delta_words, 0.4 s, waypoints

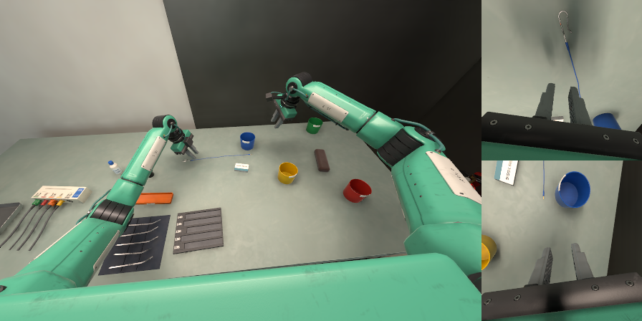R 164 450 636, -22 95 23, -30 -29 91, 30. L -231 582 555, 36 93 8, 25 -18 95, 22. Base. Camera 1514, 0 75 66, 100 0 0

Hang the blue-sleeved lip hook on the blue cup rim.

R right 0 L left 33 down 28 away 20 tipnear 11 ccw 23 tipright 2 B500500500
